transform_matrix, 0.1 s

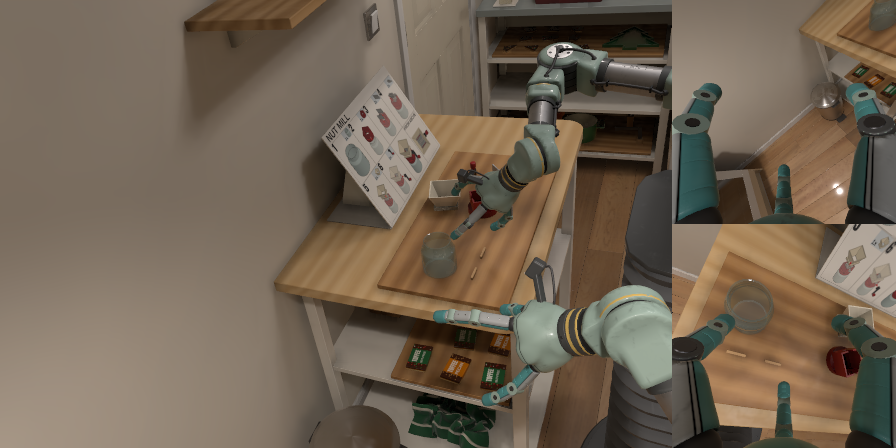R 537 -38 135, 63 -7 -77, -12 -99 -1, 118, tips 0 -68 147, 57 33 147, -58 33 147. L 362 433 282, 84 -13 -52, -21 -97 -9, 142, tips 0 82 147, 71 -41 147, -71 -41 147. Base. Camera 147 1037 986, 46 -67 -58, -87 -45 -18
right matrix: 0.765 -0.125 0.632 0.537 -0.103 -0.992 -0.071 -0.038 0.635 -0.011 -0.772 0.135; gripper: 0.118; thumb: 0.000 -0.068 0.147; index: 0.057 0.033 0.147; middle: -0.058 0.033 0.147
left matrix: 0.497 -0.210 0.842 0.362 -0.187 -0.973 -0.132 0.433 0.847 -0.092 -0.523 0.282; gripper: 0.142; thumb: 0.000 0.082 0.147; index: 0.071 -0.041 0.147; middle: -0.071 -0.041 0.147
base: 0.000 0.000 0.000

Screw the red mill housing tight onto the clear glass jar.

right matrix: 0.854 -0.326 0.407 0.550 -0.336 -0.941 -0.049 -0.111 0.398 -0.095 -0.912 0.158; thumb: 0.000 -0.067 0.147; index: 0.058 0.034 0.147; middle: -0.058 0.034 0.147
left matrix: 0.498 -0.209 0.842 0.362 -0.189 -0.973 -0.130 0.433 0.846 -0.095 -0.524 0.282
